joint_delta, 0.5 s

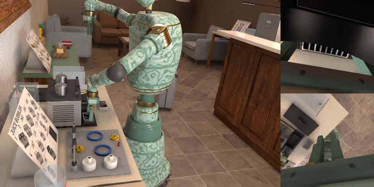R joints 122 80 -99 119 -123 129 -151, 360 -383 431, 0 1 -100, -57 -82 0, 14. L joints 66 30 -106 96 74 -75 101, 395 130 41, 8 0 -100, 1 -100 0, 110. Torso joints 375. Base. Camera 528 1486 762, -28 -88 -38, -96 26 10

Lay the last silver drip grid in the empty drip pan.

R500500500500500500499500 L535469505570544417601500 B500500500
